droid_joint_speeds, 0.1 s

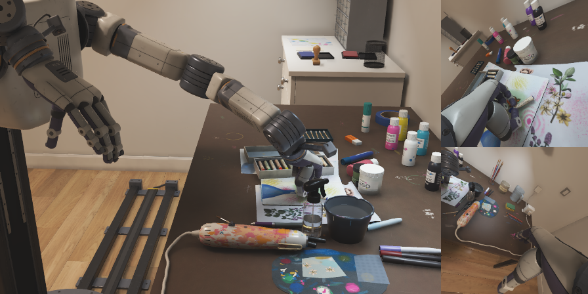R joints 36 80 -8 137 -103 91 -132, 410 -321 291, 0 0 -100, 100 0 0, 96, tips 15 -12 123, 21 106 124, 4 106 125, -13 107 122, -28 104 102. L joints 68 9 -78 48 34 -94 112, 692 174 7, 0 0 -100, -31 -95 0, 0, tips 18 -36 106, 19 -54 108, 6 -44 67, -9 -40 59, -21 -40 54. Torso joints 634. Base. Camera 855 -949 588, -30 88 -38, 95 33 0

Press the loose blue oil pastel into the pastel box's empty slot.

[0.03, -0.02, -0.02, 0.00, -0.01, 0.03, 0.00, 0.00, 0.000, 0.000, 0.000, 0.000, 0.000, 0.000, 0.000, 0.000, 0.000, 0.000, 0.000, 0.000, 0.000, 0.000, 0.000, 0.21, 0.26, -0.26, 0.39, 0.30, -0.04, -0.14, 1.00, 0.000, 0.000, 0.000, 0.000, 0.000, 0.000, 0.000, 0.000, 0.000, 0.001, -0.009, -0.011, -0.003, -0.008, -0.011, -0.001, 0.000, 0.000, 0.00]
